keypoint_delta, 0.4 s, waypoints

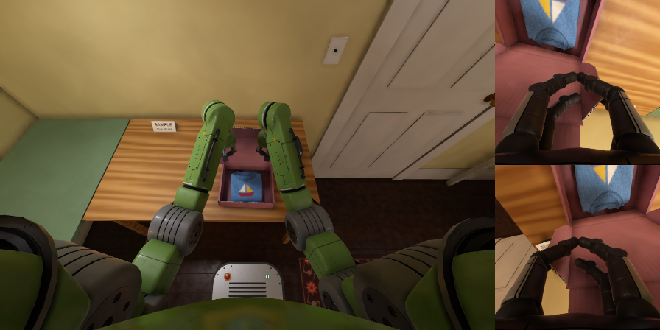R 87 609 459, 5 97 26, -98 0 19, 0, tips 19 -5 146, 18 8 146, -18 2 144, -18 -44 146. L -94 609 459, -5 97 25, -98 0 -18, 0, tips 18 5 146, 18 -8 146, -18 -2 145, -18 41 147. Base. Head 0 57. Camera 838, 0 84 54, 100 0 0

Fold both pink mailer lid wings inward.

R507500499497501500497501498t500502499i500497499m500500500r500501501 L493499498503501501503501500t500498499i500504498m500499500r500498500 B500500500 E500500
